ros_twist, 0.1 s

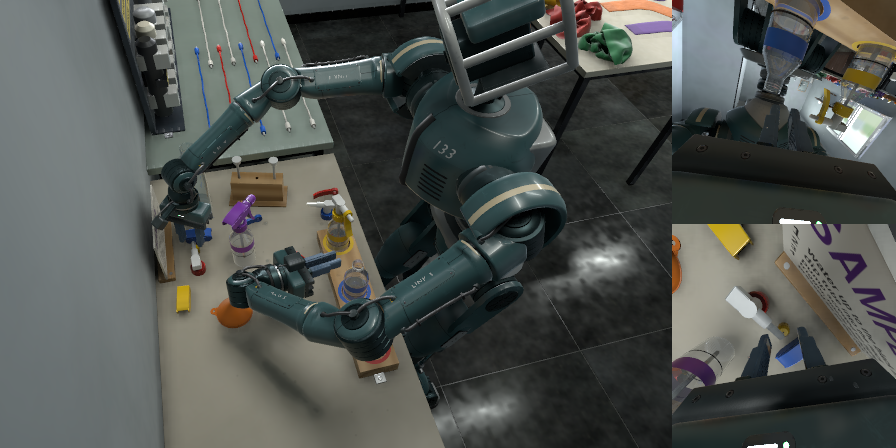R 620 -167 57, 5 7 -100, 86 -51 1, 38. L 316 50 165, -97 -20 -10, 21 -97 -11, 14. Base. Camera 519 663 1087, -20 -60 -78, -96 26 4

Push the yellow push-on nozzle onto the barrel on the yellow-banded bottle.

right_twist: {linear: {x: -0.009, y: 0.003, z: -0.101}, angular: {x: 0.00, y: 0.00, z: 0.00}}
right_gripper: {position: 0.038}
left_twist: {linear: {x: 0.000, y: 0.000, z: 0.000}, angular: {x: 0.00, y: 0.00, z: 0.00}}
left_gripper: {position: 0.014}
cmd_vel: {linear: {x: 0.000, y: 0.000}, angular: {z: 0.00}}
